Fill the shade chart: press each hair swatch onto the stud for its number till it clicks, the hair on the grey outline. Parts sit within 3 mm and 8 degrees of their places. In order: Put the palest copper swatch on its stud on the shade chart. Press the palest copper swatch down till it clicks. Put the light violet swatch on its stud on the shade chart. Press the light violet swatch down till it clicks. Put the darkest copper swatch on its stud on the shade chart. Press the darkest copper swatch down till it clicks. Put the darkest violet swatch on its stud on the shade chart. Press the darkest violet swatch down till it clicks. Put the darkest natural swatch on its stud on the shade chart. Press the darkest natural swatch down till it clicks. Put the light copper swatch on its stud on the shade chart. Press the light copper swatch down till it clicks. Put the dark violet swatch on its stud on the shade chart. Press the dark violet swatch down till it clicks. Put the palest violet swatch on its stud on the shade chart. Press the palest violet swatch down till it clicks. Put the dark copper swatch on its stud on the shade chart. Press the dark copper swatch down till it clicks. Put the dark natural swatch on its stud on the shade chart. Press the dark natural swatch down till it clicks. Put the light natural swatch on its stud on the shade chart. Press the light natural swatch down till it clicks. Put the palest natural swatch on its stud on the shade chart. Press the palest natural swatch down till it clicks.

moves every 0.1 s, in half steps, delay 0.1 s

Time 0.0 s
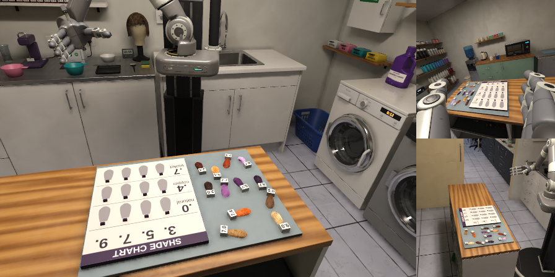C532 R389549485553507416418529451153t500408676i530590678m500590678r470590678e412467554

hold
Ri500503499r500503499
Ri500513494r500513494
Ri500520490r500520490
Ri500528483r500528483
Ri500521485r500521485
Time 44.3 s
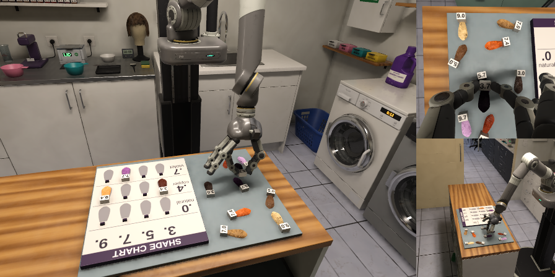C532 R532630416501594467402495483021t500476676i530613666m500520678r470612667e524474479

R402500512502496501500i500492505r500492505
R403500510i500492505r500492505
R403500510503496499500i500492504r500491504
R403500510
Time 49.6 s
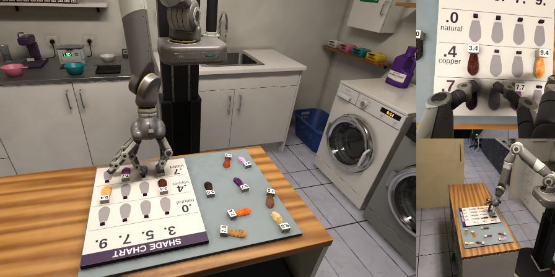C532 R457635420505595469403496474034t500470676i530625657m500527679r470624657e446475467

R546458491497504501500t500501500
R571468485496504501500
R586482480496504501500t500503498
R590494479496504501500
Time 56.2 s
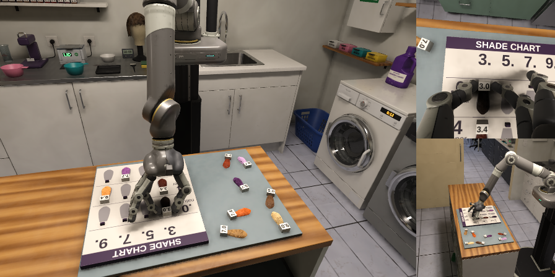C532 R475639379505593463403495474029t500471676i530595676m500524678r470594676e469489454

R502488501i500505497m500502500r500506497
R500478500t500501500i500516491m500502500r500517491
R496474499t500501500i500517491m500502500r500517491
R483480494t500501500i500521487m500502500r500516490
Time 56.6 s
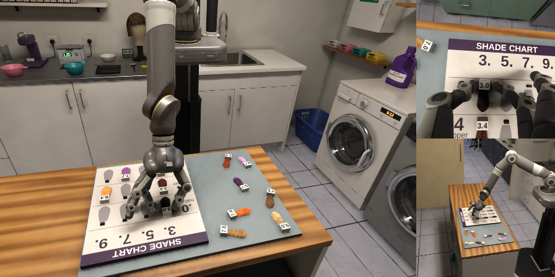C532 R475635379505593463403495474031t500471676i530608669m500525678r470608670e470486456

R470488489t500499500i500515489r500513490
R466498488t500499500i500510492r500511491
R474506491i500505495r500508493
R486516497i500503497r500505496
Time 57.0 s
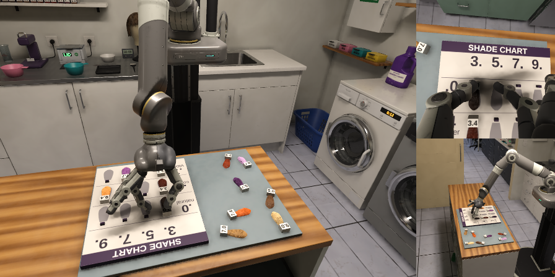C532 R469634377505593463403495474033t500471676i530622659m500527678r470621660e466486456

R496522499
R500526500
R497532501
R497532501t500498502
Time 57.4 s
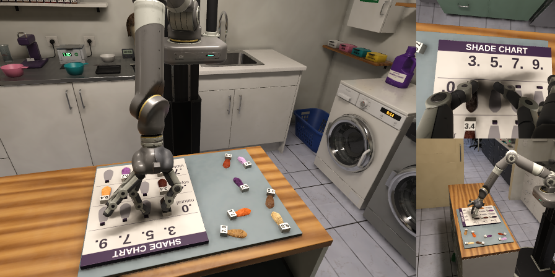C532 R469636377507592462403496474031t500473674i530624657m500527678r470625657e463489455

hold
R496530501t500496503
hold
R496526501t500495504
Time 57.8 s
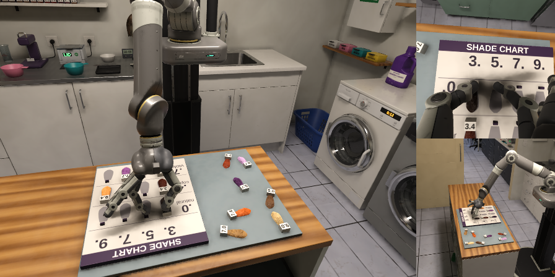C532 R469636377507592463403497474031t500473674i530624657m500527678r470625657e462489455

R496506501t500495504
R502484501500504506500t500495504
R525466502498520506500
R547456506497534503500t500501500
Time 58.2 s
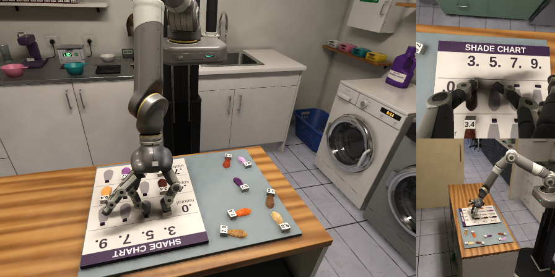C532 R470632377504593462402496481036t500468678i530624657m500527678r470625657e469485456

R559468508497538503500t500502498
R559484506497536503500t500503498
R558490504497536501500e632504522
R557494506497536501500e633516526
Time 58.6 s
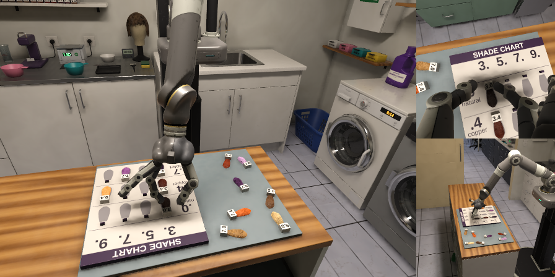C532 R482627378493592461401496509033t500470676i530624657m500527678r470625657e496482460

R559498506497534503500e638530534
R562500505497534503500e638540543
R564500506497536501500
R564500506497538501500
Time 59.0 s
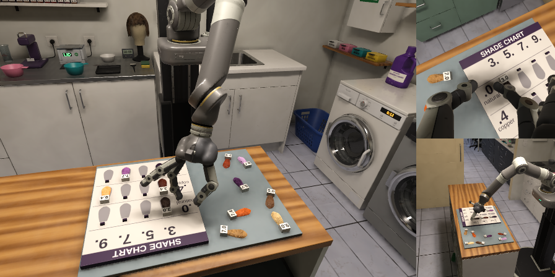C532 R496627380482591463407496536033t500471676i530624657m500527678r470625657e524490469

R566502506497538503500
R576502506497542503500
R587502506497550503500
R594508506496556505500
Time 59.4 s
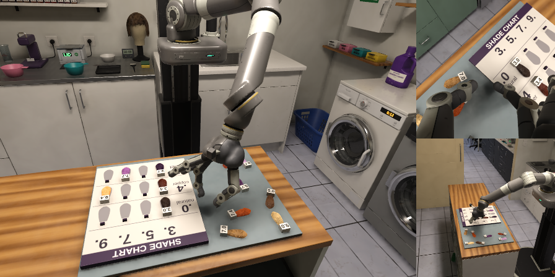C532 R512627381469590469424496565033t500471676i530624657m500527678r470625657e549509483

R593522508498556506500
R578532507499552504500
R554536504499544502500
R529532502499528502500
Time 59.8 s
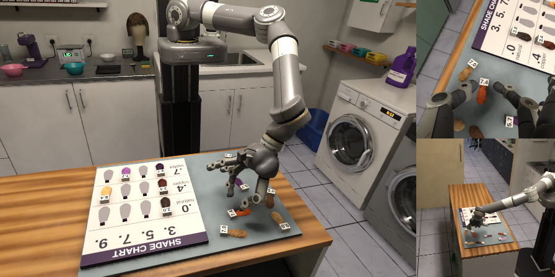C532 R529631383457588481452495588033t500471676i530624657m500527678r470625657e554528486

R508520501500512500500
R500510500
hold
hold
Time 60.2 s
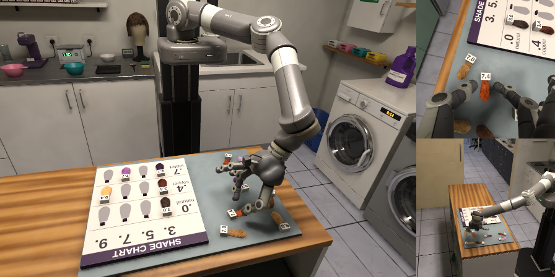C532 R531635383455588485461495592033t500471676i530624657m500527678r470625657e552535484

hold
hold
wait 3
R498500499
hold
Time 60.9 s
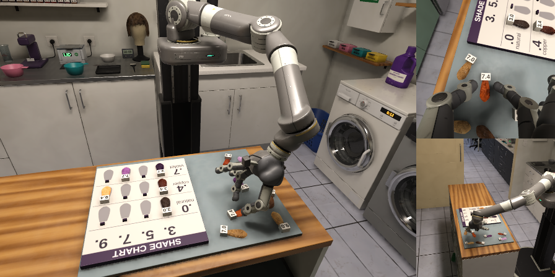C532 R531635383455588485460495592033t500471676i530624657m500527678r470625657e552535483

hold
hold
R482506496498498499500
R469516493
R470528494
